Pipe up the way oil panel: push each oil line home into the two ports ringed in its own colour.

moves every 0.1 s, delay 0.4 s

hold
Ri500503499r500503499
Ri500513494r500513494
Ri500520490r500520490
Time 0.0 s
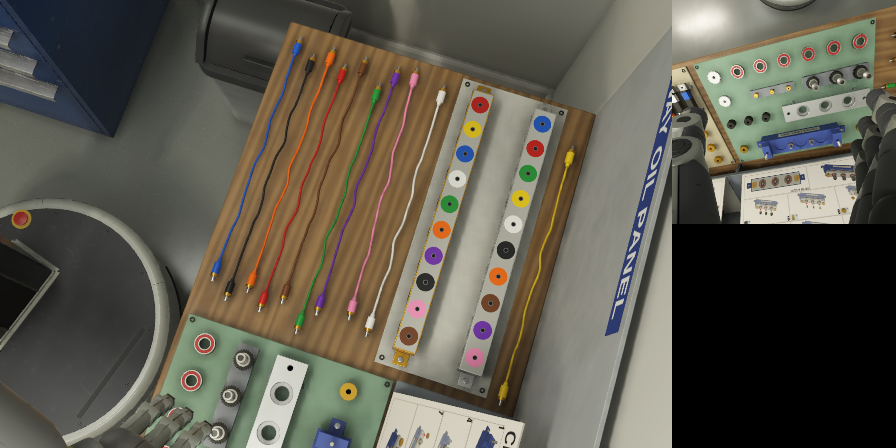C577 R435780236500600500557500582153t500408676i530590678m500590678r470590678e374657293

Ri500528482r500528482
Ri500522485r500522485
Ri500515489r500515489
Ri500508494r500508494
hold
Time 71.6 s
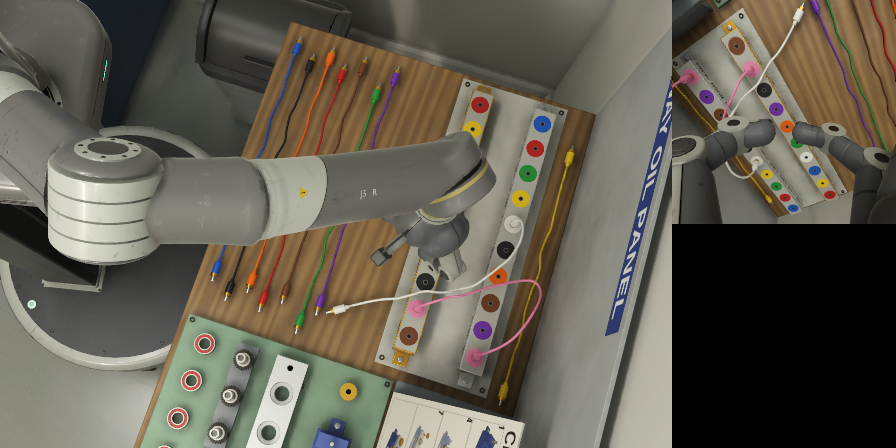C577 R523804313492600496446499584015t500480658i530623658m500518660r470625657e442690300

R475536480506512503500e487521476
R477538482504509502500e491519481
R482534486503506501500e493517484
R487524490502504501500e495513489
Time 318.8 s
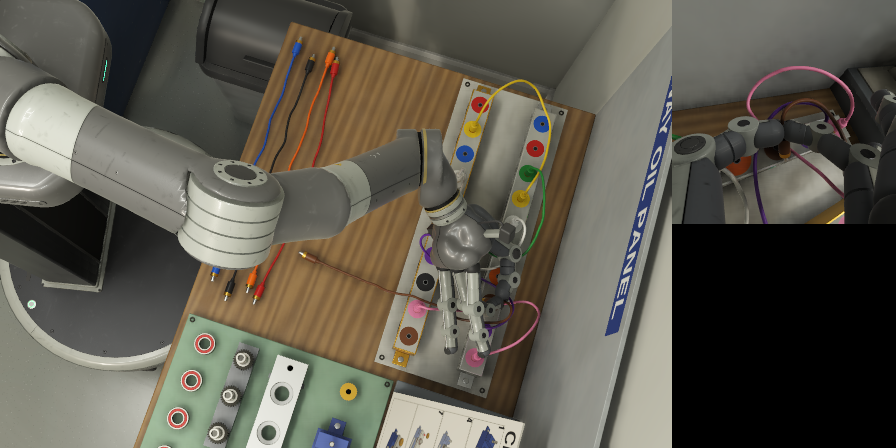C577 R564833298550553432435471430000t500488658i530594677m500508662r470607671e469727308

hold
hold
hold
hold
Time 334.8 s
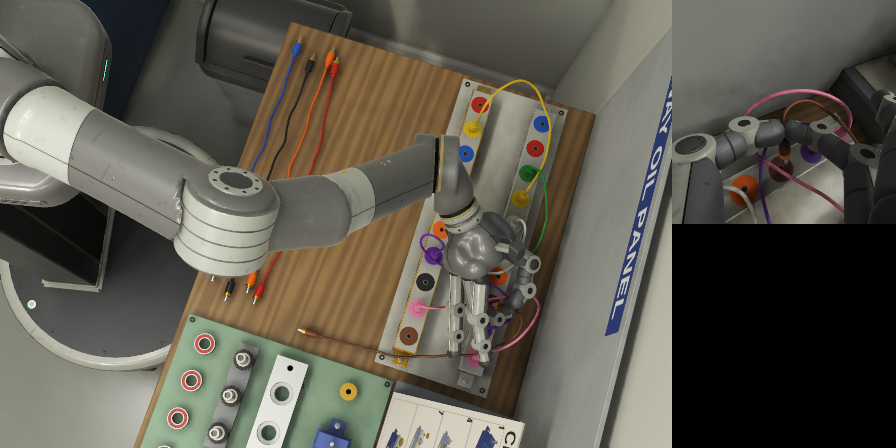C577 R566829294548555432425486436000t500489658i530594677m500508663r470607671e467726306

hold
hold
hold
hold
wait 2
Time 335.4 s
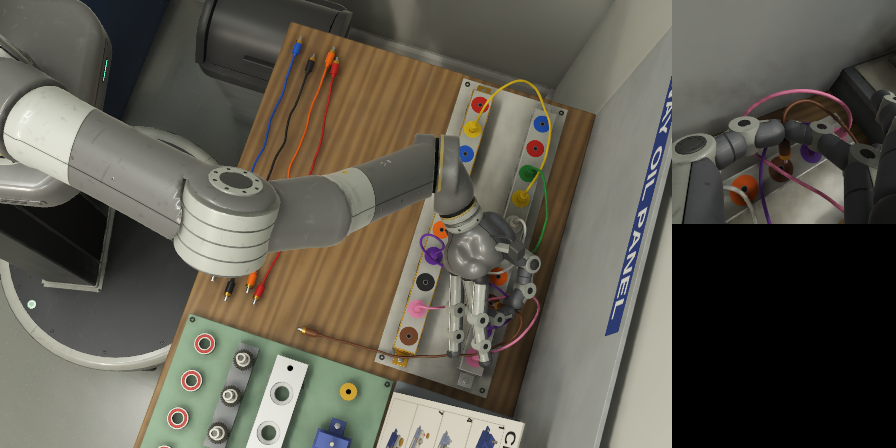C577 R566829294548555432425486436000t500489658i530594677m500508663r470607671e467726306

hold
hold
hold
hold
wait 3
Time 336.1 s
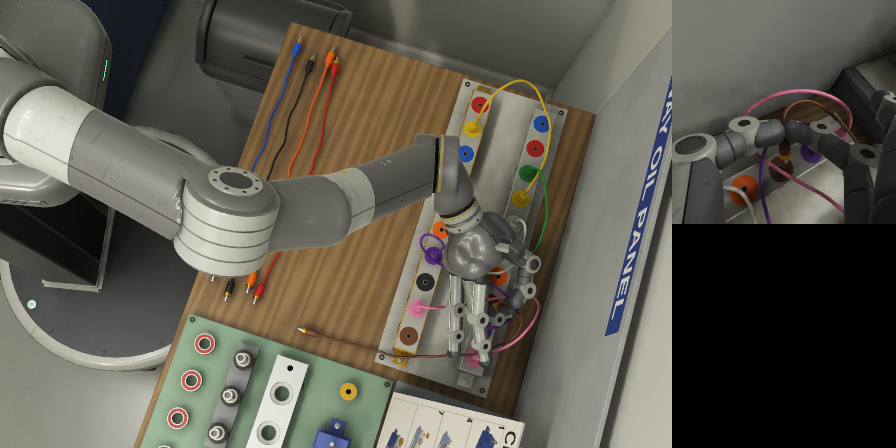C577 R566829294548555432425486436000t500489658i530594677m500508663r470607671e467726306

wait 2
R499504501497498499500
R499507502495496498500
R500508502496497498500m500489492e501508499
R500505500m500490493
R499504500
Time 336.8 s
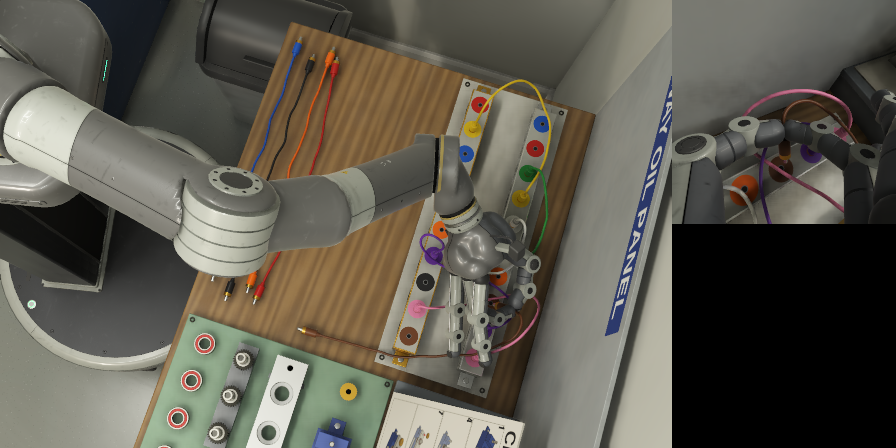C577 R566829294549554431425485435000t500489658i530594677m500508663r470607671e468726306

R499503503
hold
R499500502
R500501502
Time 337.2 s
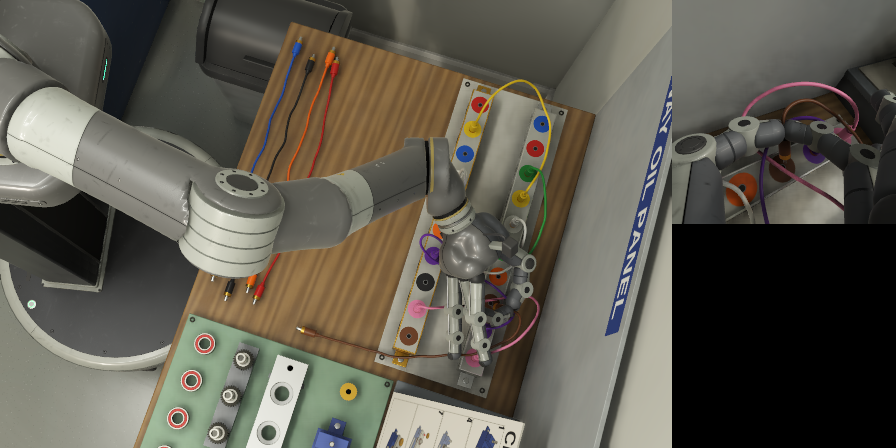C577 R566832294551551431427484434000t500489658i530594677m500508663r470607671e468729306

R500502501
R500502500
R499503500
R497501501t500505497m500488492
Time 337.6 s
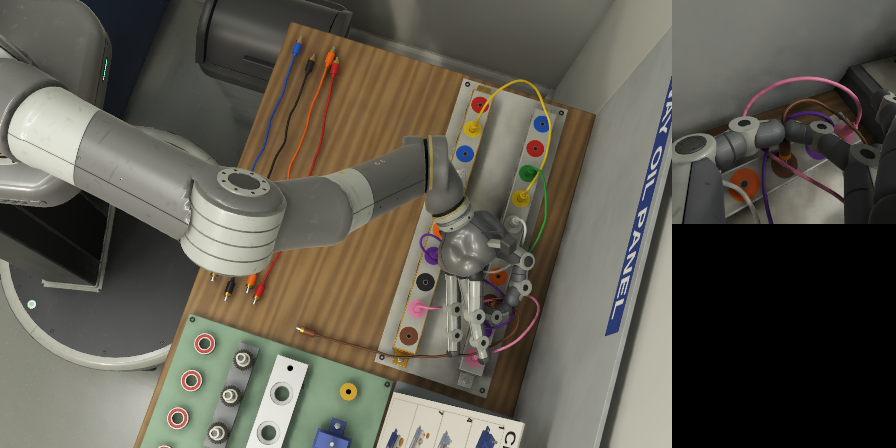C577 R566833295552551431427484434000t500489658i530594677m500508663r470607671e469729307

R494499503t500506496m500487491
R492499504t500507496m500485490
R492500504t500508495m500484489
R492501504t500509495m500483488
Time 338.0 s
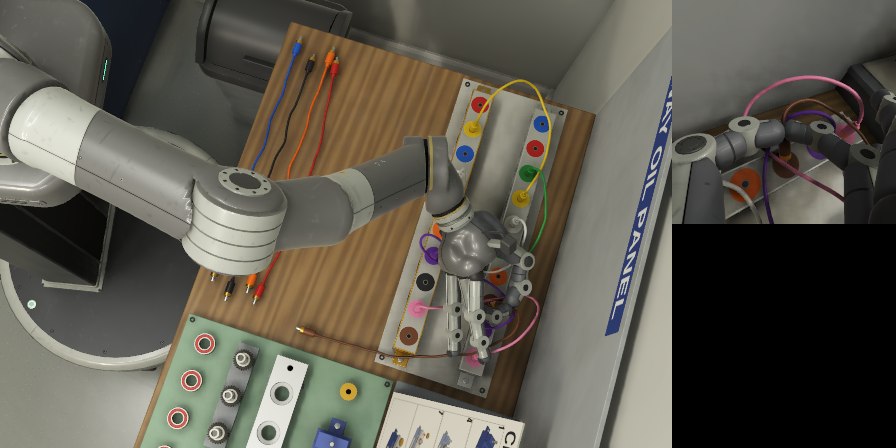C577 R566833295552550431427484434000t500489658i530594677m500508663r470607671e469730307

R492502503m500482488
R491502503
R491503503
R494503502
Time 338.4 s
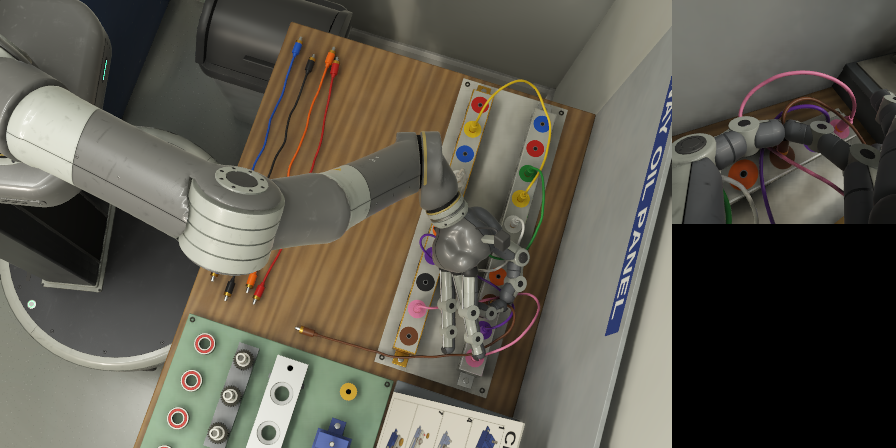C577 R563832297552550431427485434000t500489658i530594677m500508663r470607671e468727307

hold
hold
hold
hold
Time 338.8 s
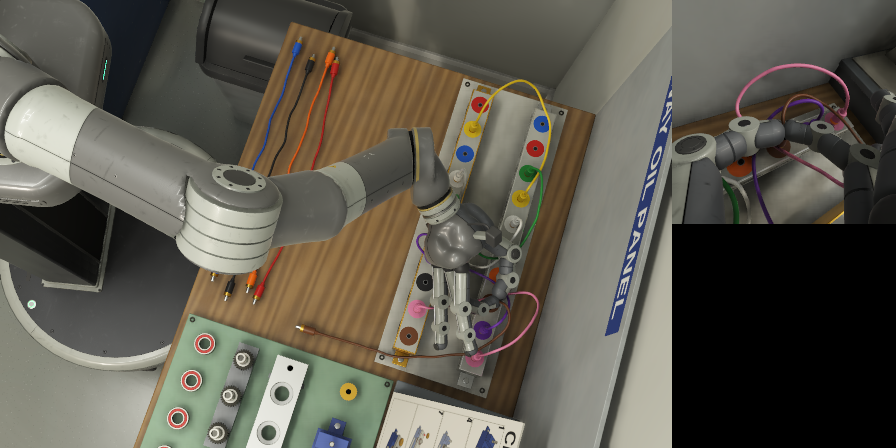C577 R561832298552550431427485434000t500489658i530594677m500508663r470607671e468726307

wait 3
R499507500
R499511500e500509497
R498514501
R498514500
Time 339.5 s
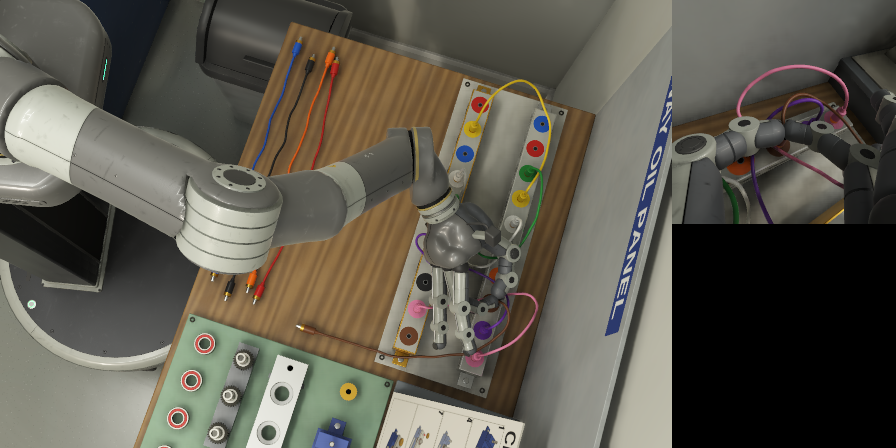C577 R560832298552550431427485434000t500489658i530594677m500508663r470607671e468726307

R497513499t500509495
R498513499
hold
hold
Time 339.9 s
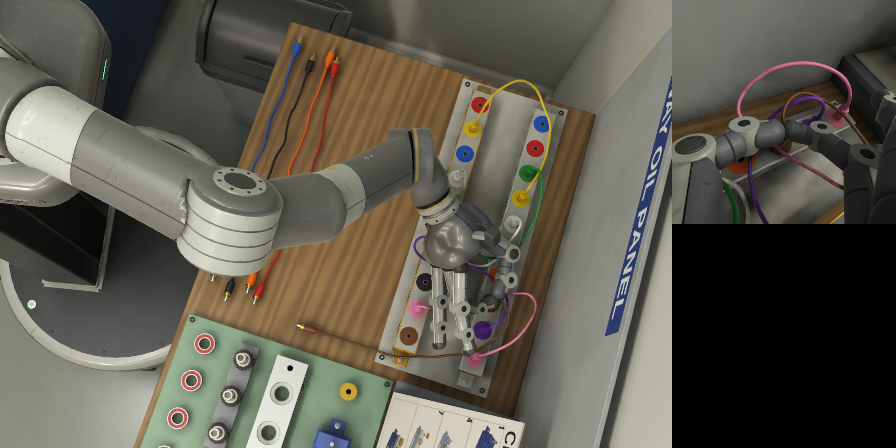C577 R561833298552550431426485434000t500489658i530594677m500508663r470607671e468728306

hold
hold
hold
hold
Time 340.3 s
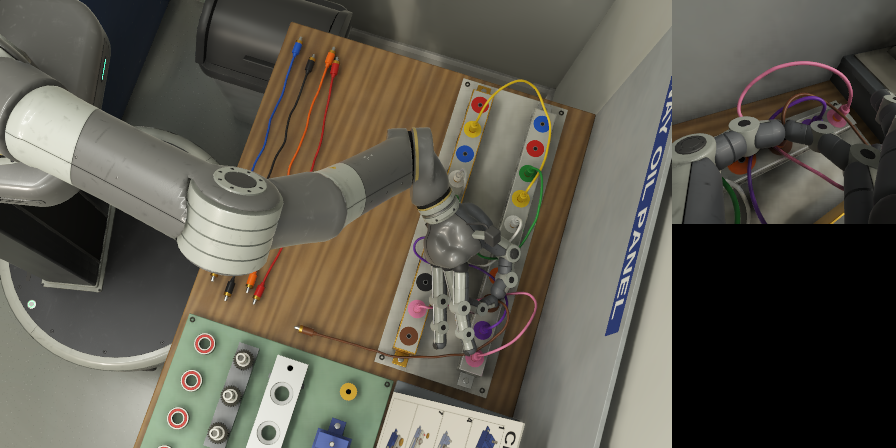C577 R561833298552550431427484434000t500489658i530594677m500509663r470608671e468729307

hold
hold
hold
hold
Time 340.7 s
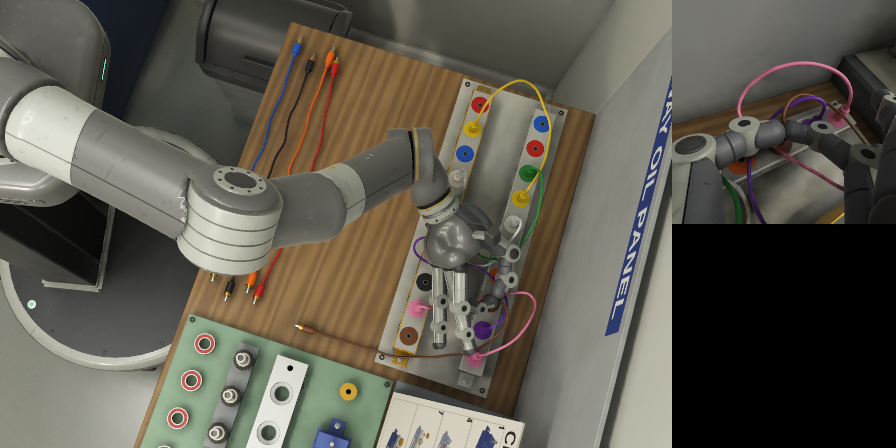C577 R561833298552550431427484434000t500489657i530594677m500509662r470608671e468729306

hold
hold
hold
hold
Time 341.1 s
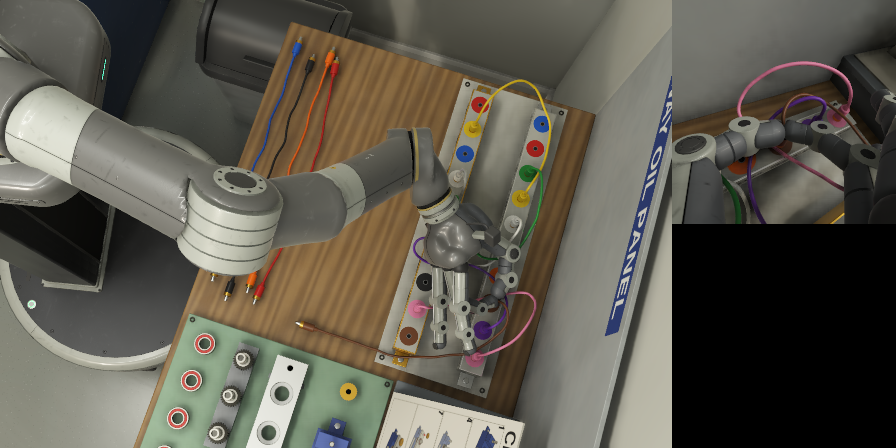C577 R561833298552550431427484434000t500489658i530594677m500509662r470608671e468729307

hold
hold
hold
hold
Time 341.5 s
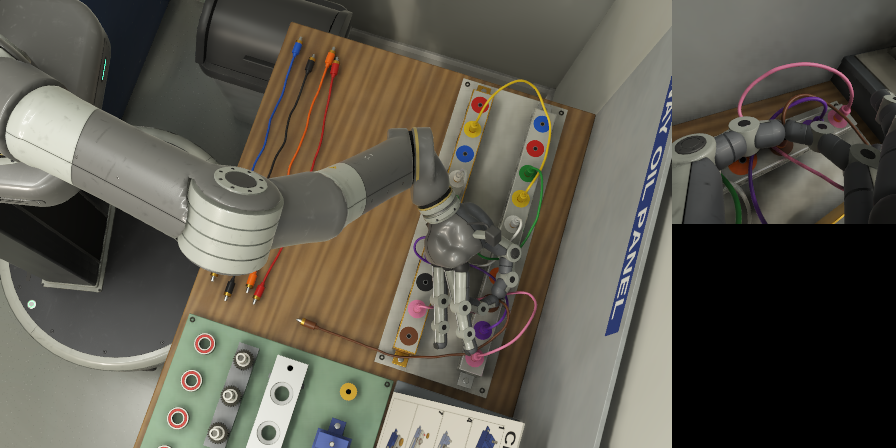C577 R561833298552550431427484434000t500489658i530594677m500509662r470608671e468729307

hold
hold
hold
hold
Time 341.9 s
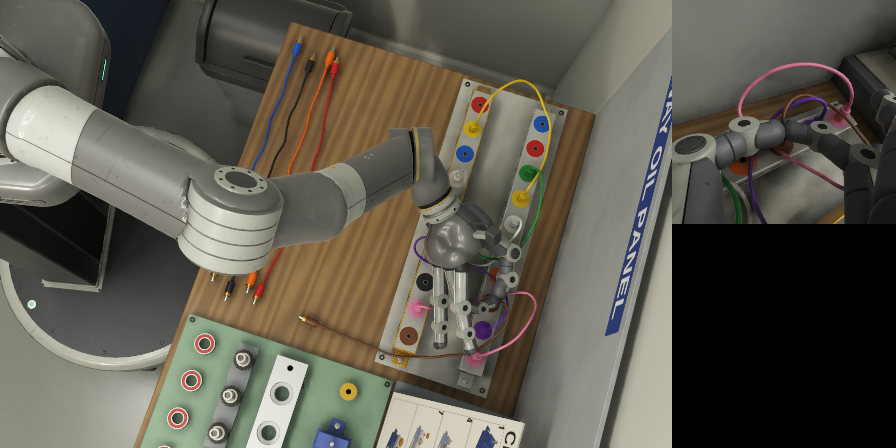C577 R561833298552550431427484434000t500489657i530594677m500509662r470607671e468729307

hold
hold
hold
hold
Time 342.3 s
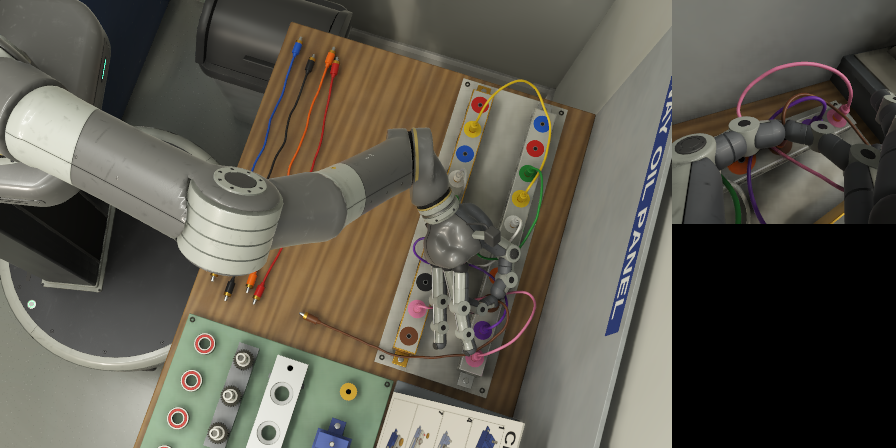C577 R561833298552550431427484434000t500489657i530594677m500509662r470607671e468729306

hold
hold
hold
hold
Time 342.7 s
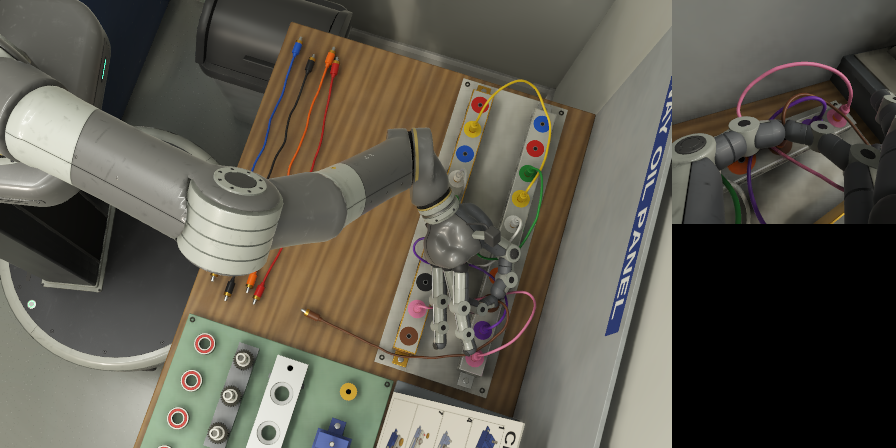C577 R561833298552550431427484434000t500489657i530594677m500509662r470607671e468729306

hold
hold
hold
hold
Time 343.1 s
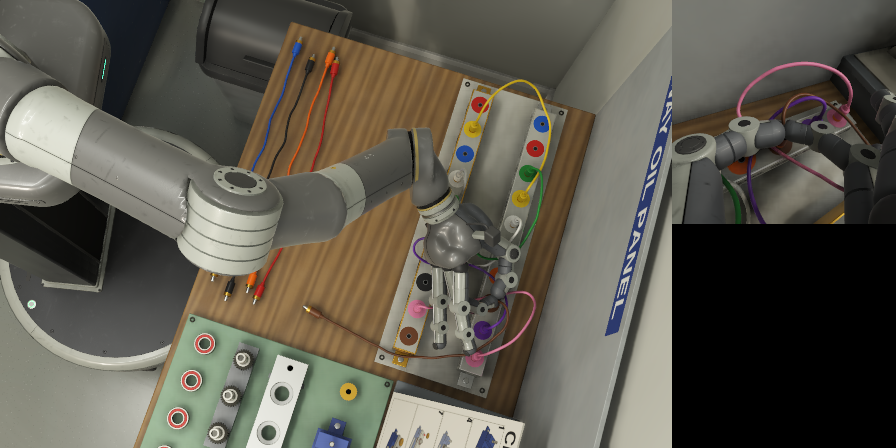C577 R561833298552550431427485434000t500489657i530594677m500509662r470607671e468729306

hold
hold
hold
hold
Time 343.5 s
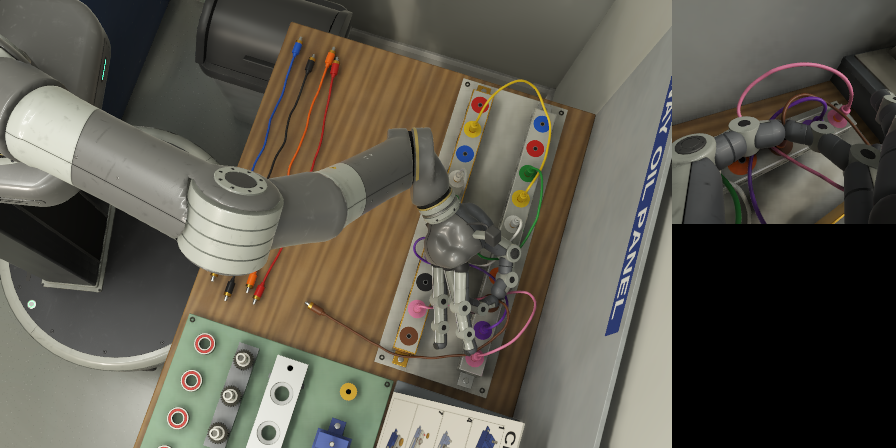C577 R561833298552550431427484434000t500489657i530594677m500509662r470607671e468729307

hold
hold
hold
hold
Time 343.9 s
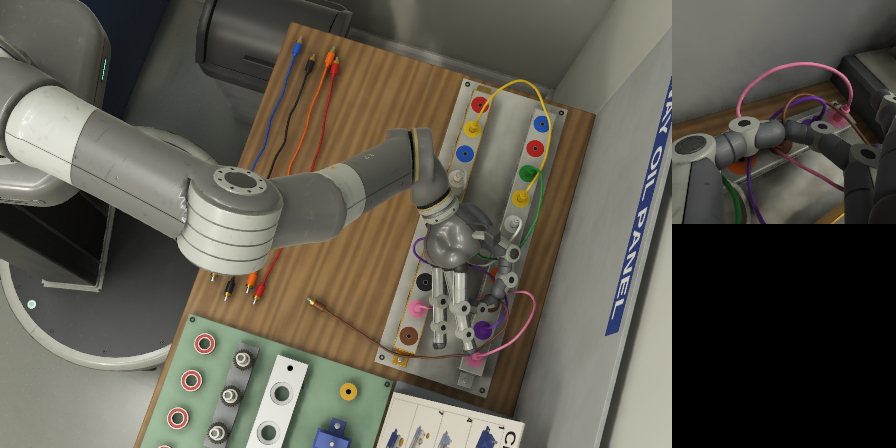C577 R561833298552550431427484434000t500489657i530594677m500509662r470607671e468729306

hold
hold
hold
hold
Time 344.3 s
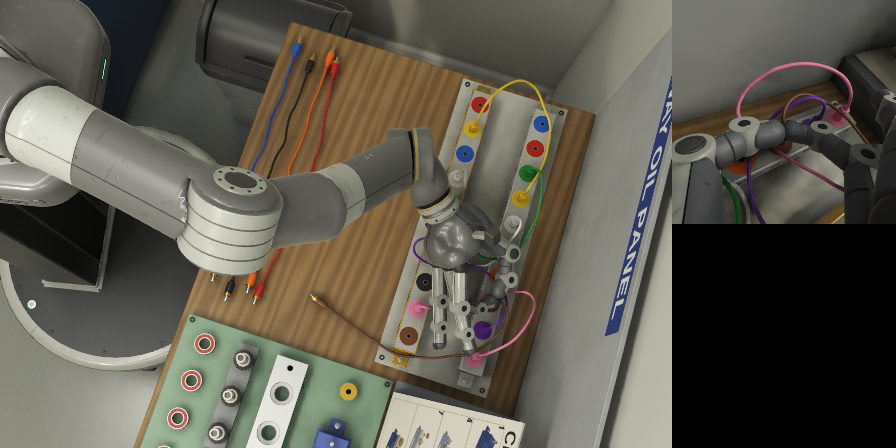C577 R561833298552550431427484434000t500489657i530594677m500509662r470607671e468729306

hold
hold
hold
hold
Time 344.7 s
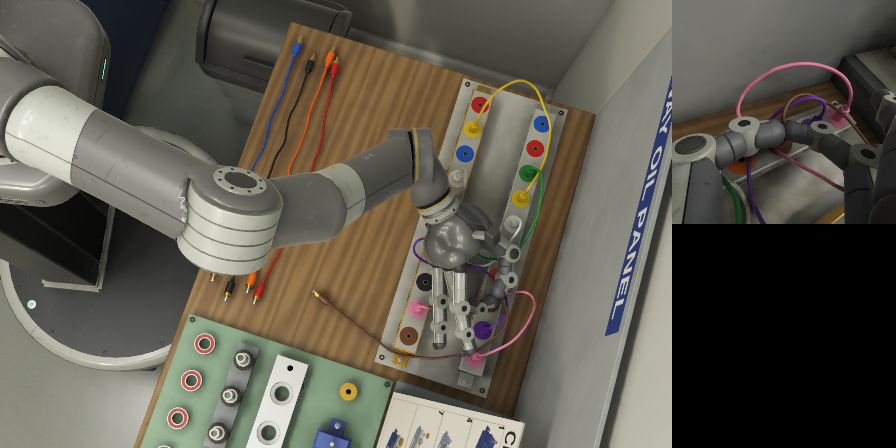C577 R561833298552550431427484434000t500489657i530594677m500509662r470607671e468729306

hold
hold
hold
hold
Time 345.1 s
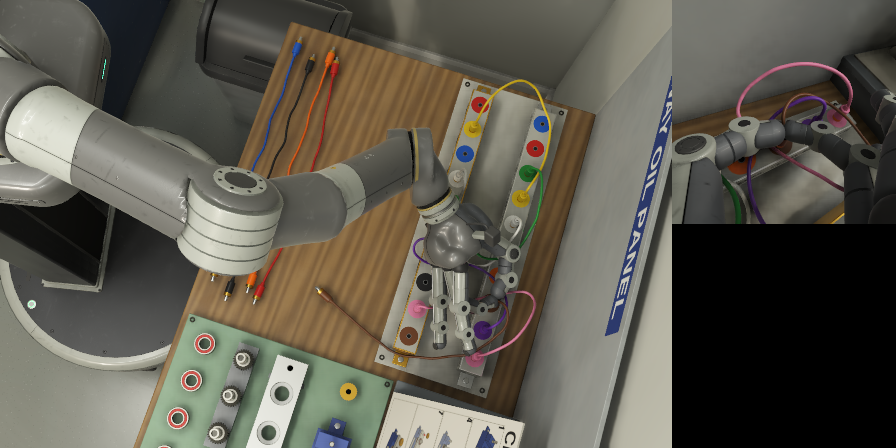C577 R561833298552550431427484434000t500489657i530594677m500509662r470607671e468729306

R498507500
R498503500i500501499
R499502500t500505497i500508496m500488491r500505497
Rt500497499i500517491m500500495r500510493
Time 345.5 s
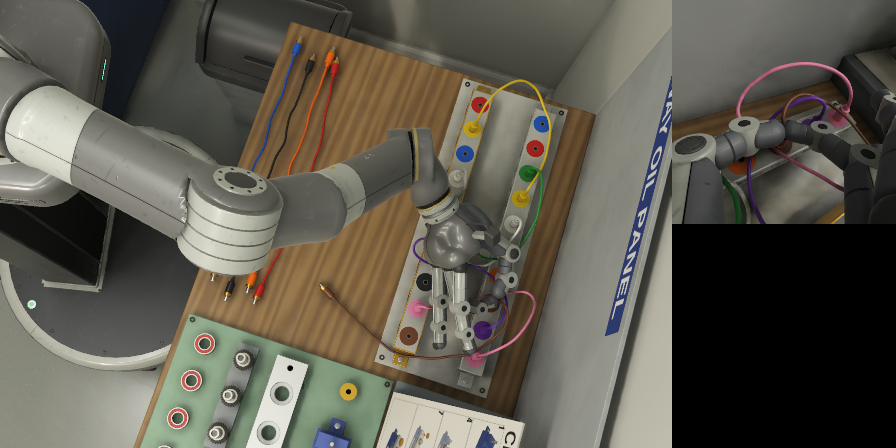C577 R561833298552550431427484434000t500489657i530594677m500509662r470607671e468729306

Rt500492500i500526483m500508497
Rt500491501i500522485m500510498r500516487
Rm500510500r500515487
Ri500507494m500504500r500513488
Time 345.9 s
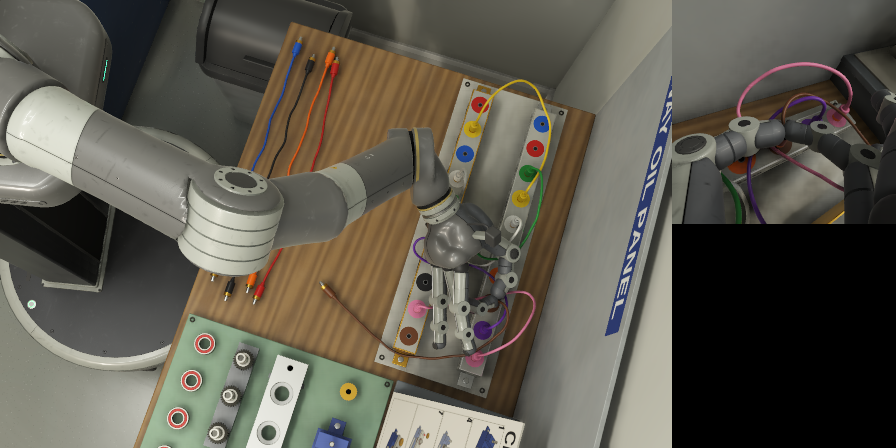C577 R561833298551551431427484434000t500488658i530598675m500508662r470608670e468728306

Rt500497500i500503497m500501500r500509491
Rr500509491
Rr500509490
R498499501r500509490
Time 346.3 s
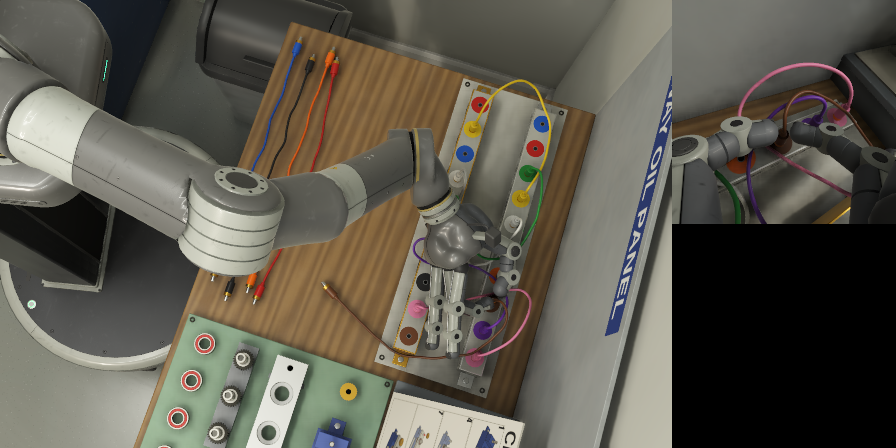C577 R561834298551551431427484434015t500480658i530623659m500519660r470622659e468728306

R497494504501500500500
R496489509503500500500r500507491
R498484517508500499500t500501500r500507491
R500480522513500498500r500506492e489480492
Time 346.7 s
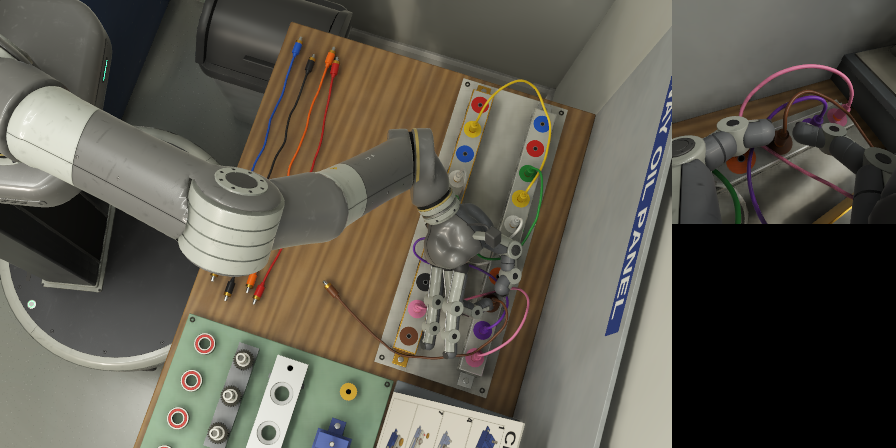C577 R561833298552551431427484434017t500479658i530624657m500518660r470626656e468728306

R502476524515500498500r500503496e486479489
R503474523516500499500r500500499e485479489
R503473523516500499500r500500501e483478489
R502471522516500499500e482479489
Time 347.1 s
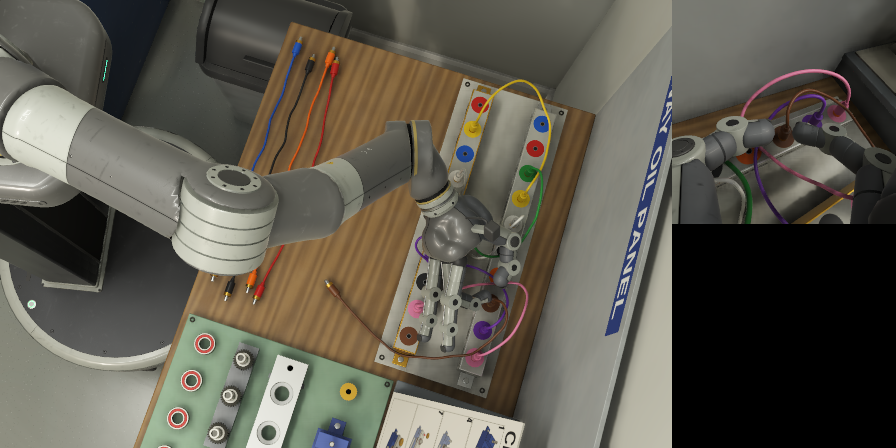C577 R560827305553558438427493432016t500479658i530624657m500518660r470628654e465720305

R502469522515500499500r500501499e483480491
R502469522513500499500r500499501e485482493
R502476517510500499500e489487496
R502484511506499500500
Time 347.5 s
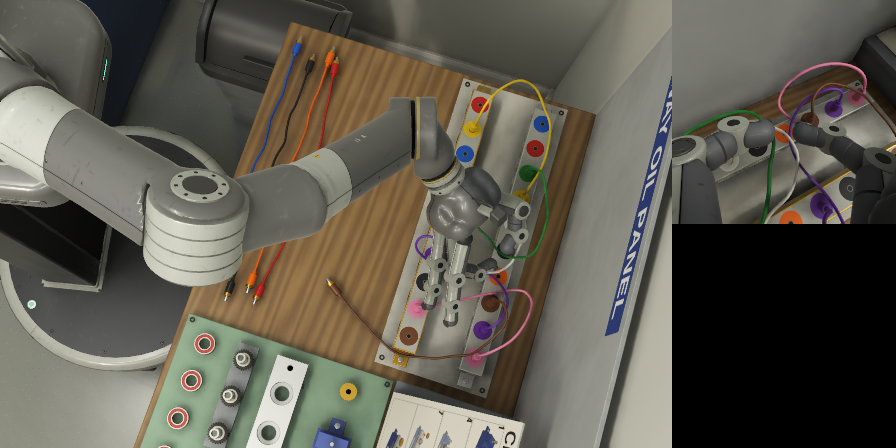C577 R561817315554569451427509433016t500480658i530624657m500518660r470625656e458711300

R501493505503499500500
R501498502
R500500500
hold
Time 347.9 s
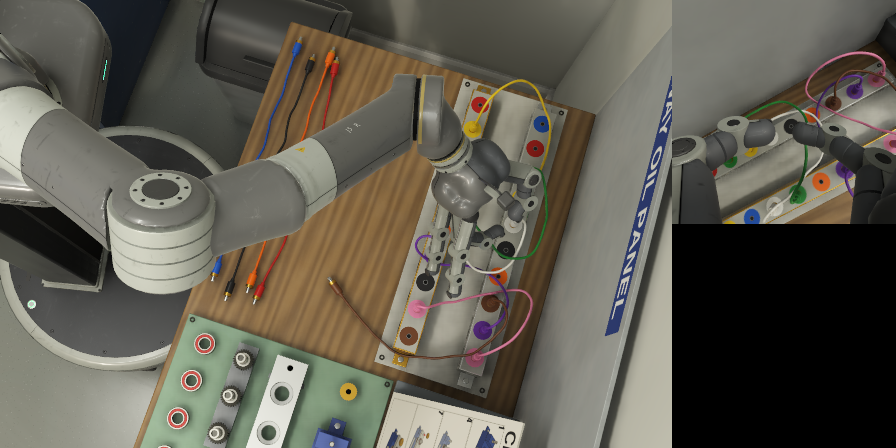C577 R562805324555575464427522436016t500480658i530624657m500518660r470625657e453705299

hold
R500500500
hold
hold
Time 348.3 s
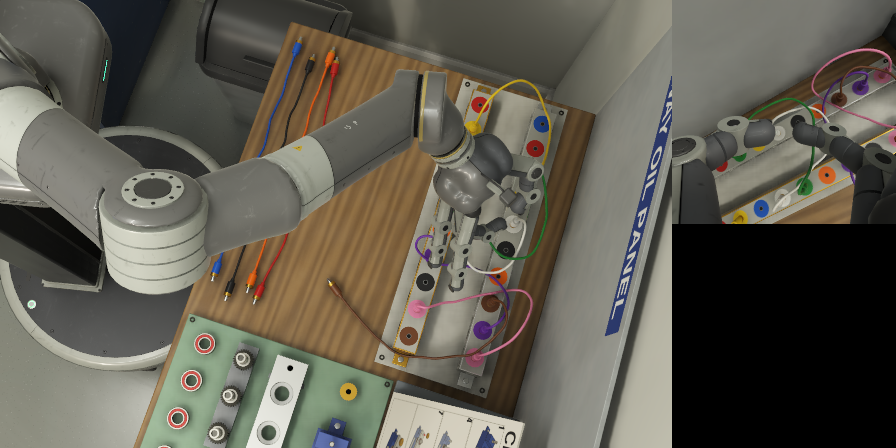C577 R562804324555576465427523435016t500480658i530624657m500518660r470625657e453704298

hold
hold
hold
hold
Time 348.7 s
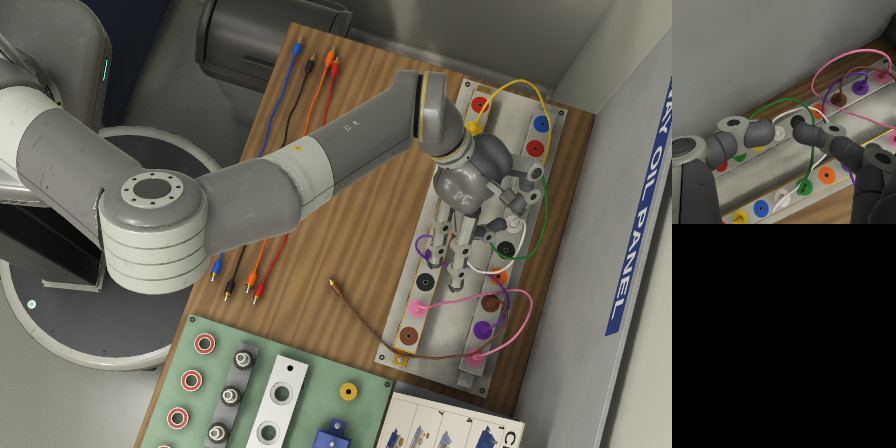C577 R562804324555576465427523435016t500480658i530624657m500518660r470625657e453704298

hold
hold
hold
hold
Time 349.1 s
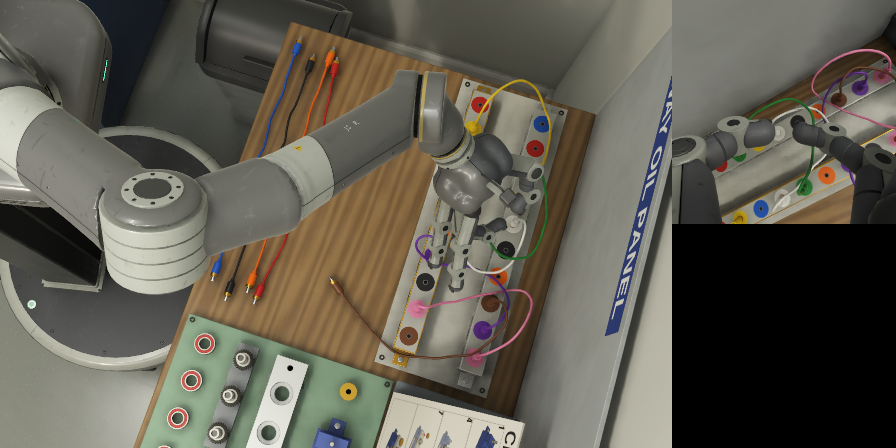C577 R562804324555576465427523435016t500480658i530624657m500518660r470625657e453704298

hold
hold
hold
hold
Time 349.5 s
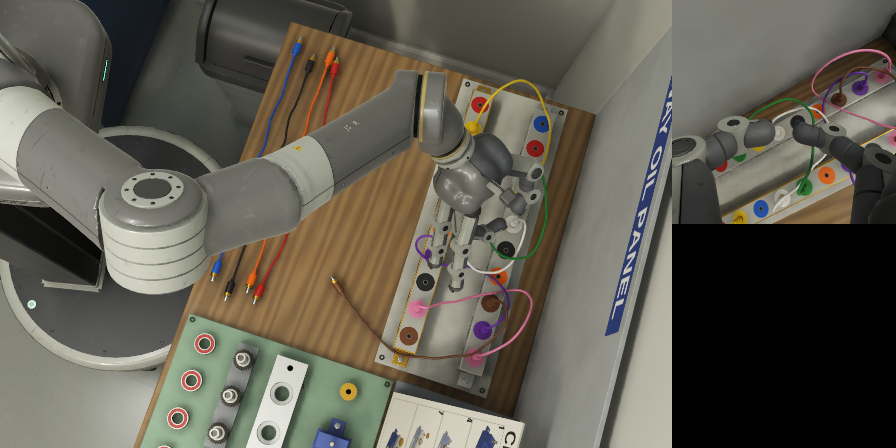C577 R562804324555576465427523435016t500480658i530624657m500518660r470625657e453704298

hold
hold
hold
hold
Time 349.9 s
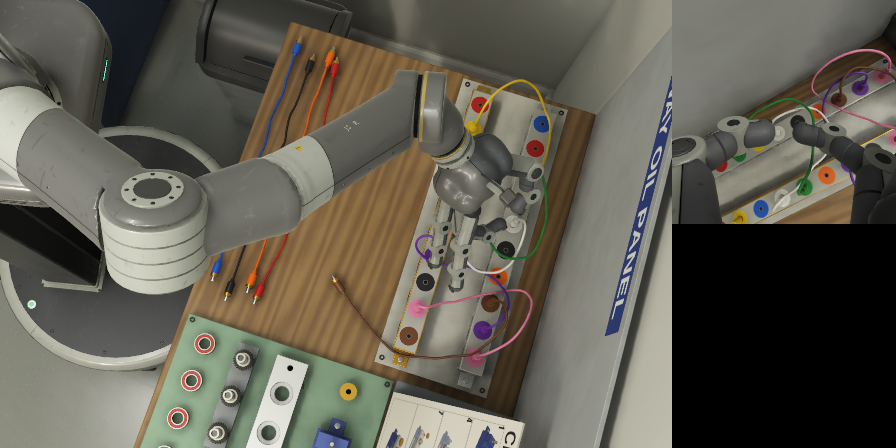C577 R562804324555576465427523435016t500480658i530624657m500518660r470625657e453704298

hold
hold
hold
hold
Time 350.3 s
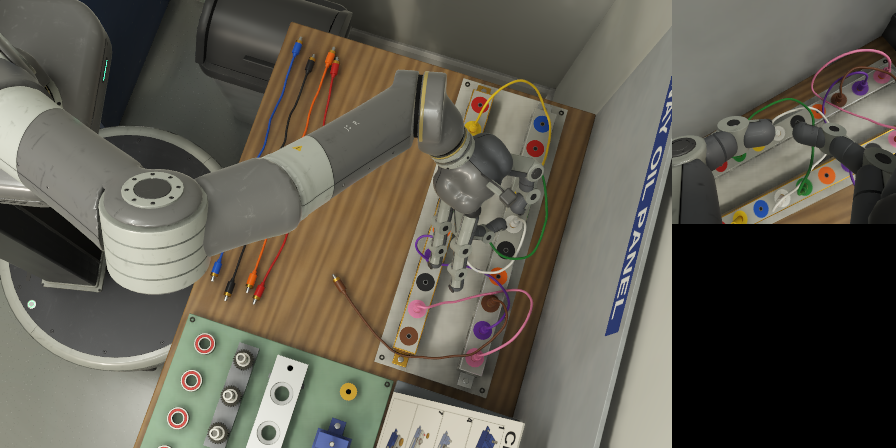C577 R562804324555576465427523435016t500480658i530624657m500518660r470625657e453704298

hold
hold
hold
hold
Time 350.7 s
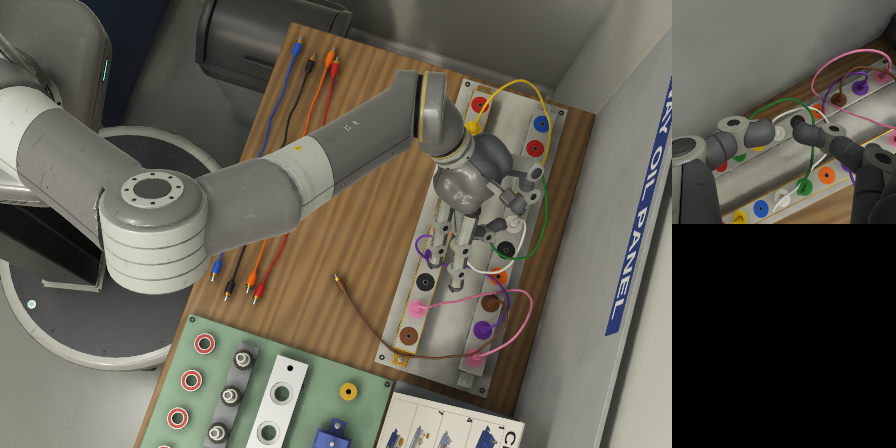C577 R562804324555576465427523435016t500480658i530624657m500518660r470625657e453704298

hold
hold
hold
hold
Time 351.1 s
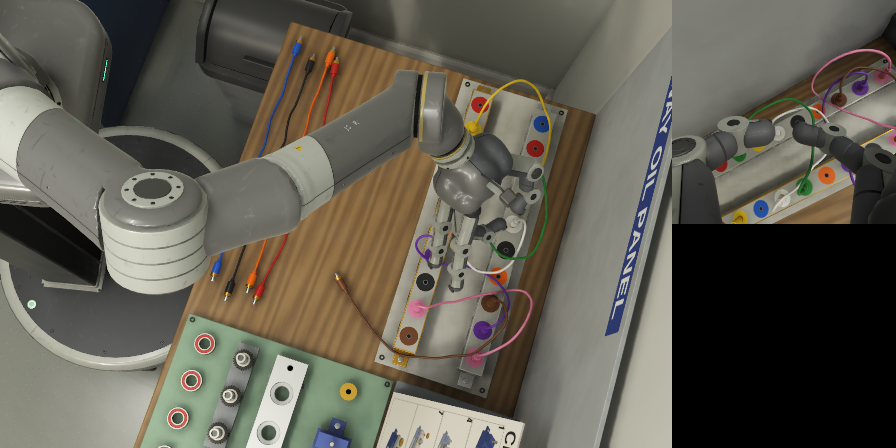C577 R562804324555576465427523435016t500480658i530624657m500518660r470625657e453704298

hold
hold
hold
hold
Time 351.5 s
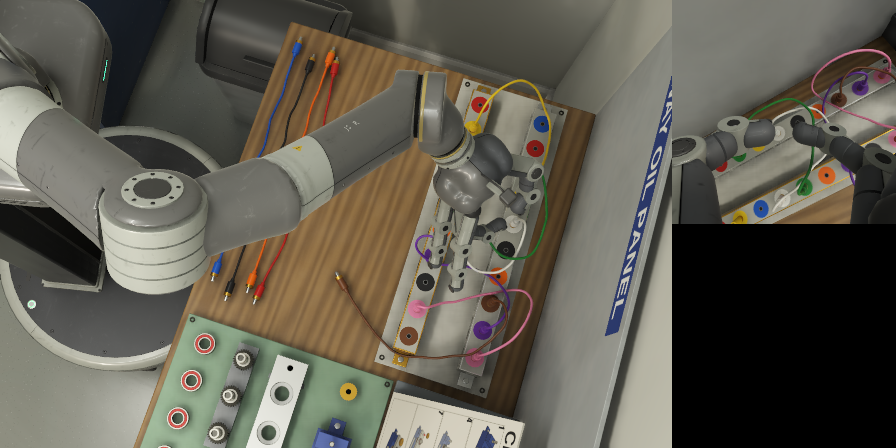C577 R562804324555576465427523435016t500480658i530624657m500518660r470625657e453704298

hold
hold
hold
hold
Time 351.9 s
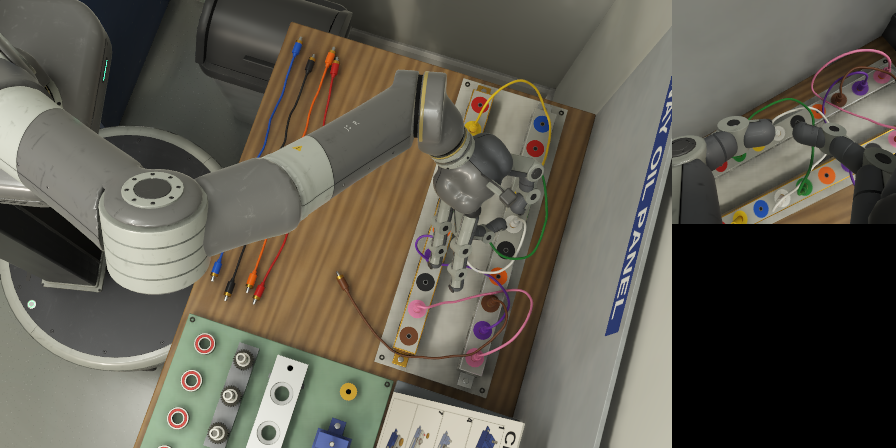C577 R562804324555576465427523435016t500480658i530624657m500518660r470625657e453704298

hold
hold
hold
hold
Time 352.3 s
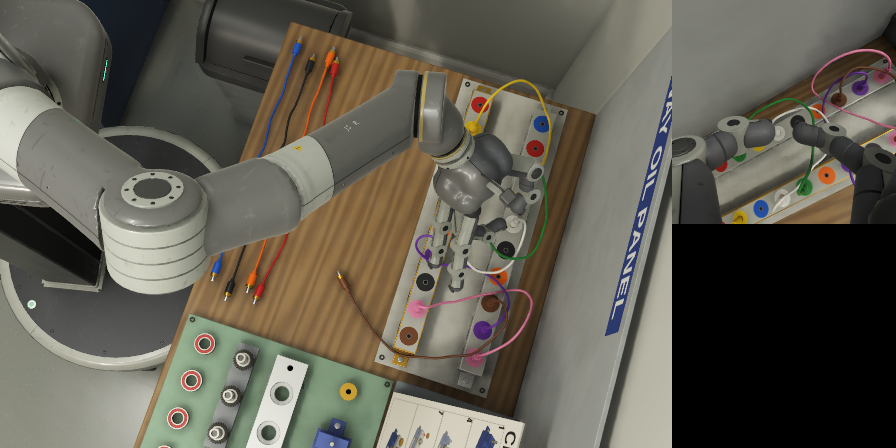C577 R562804324555576465427523435016t500480658i530624657m500518660r470625657e453704298

hold
hold
hold
hold
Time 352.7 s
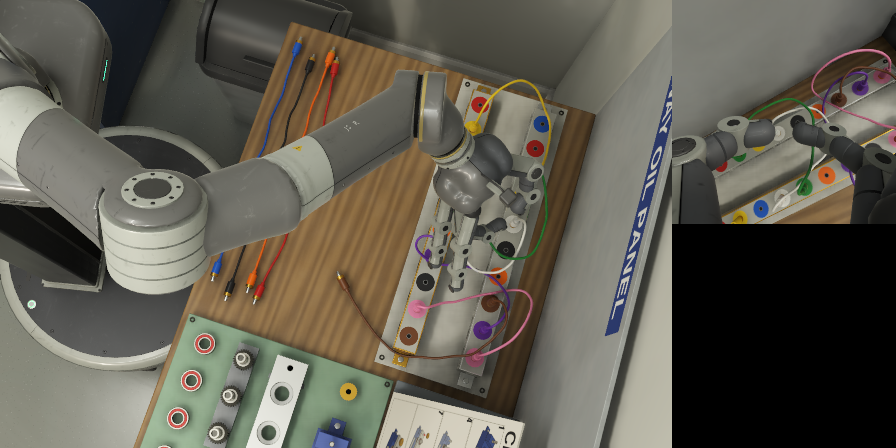C577 R562804324555576465427523435016t500480658i530624657m500518660r470625657e453704298

hold
hold
hold
hold
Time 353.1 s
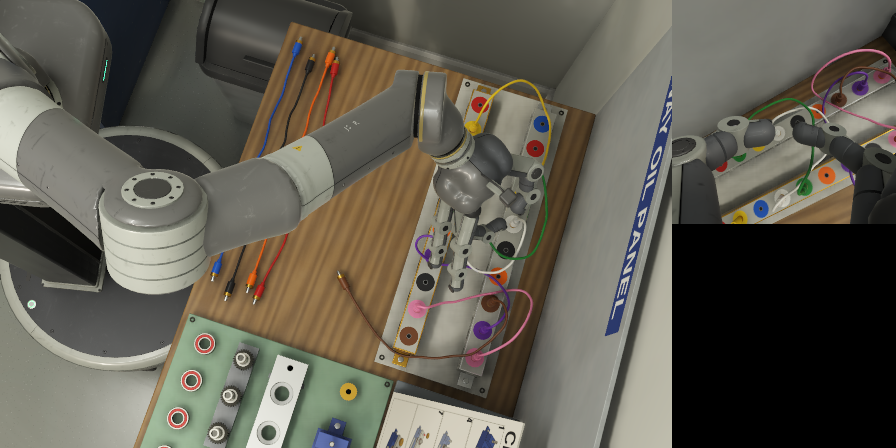C577 R562804324555576465427523435016t500480658i530624657m500518660r470625657e453704298

hold
hold
hold
hold
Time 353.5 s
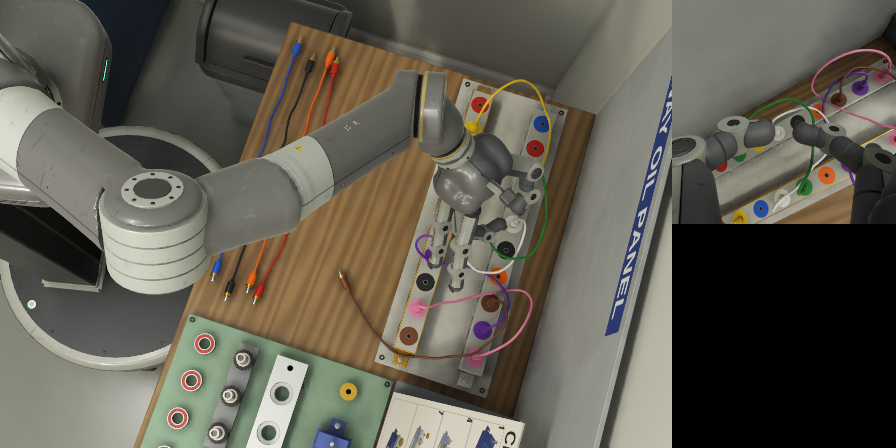C577 R562804324555576465427523435016t500480658i530624657m500518660r470625657e453704298

hold
hold
hold
hold
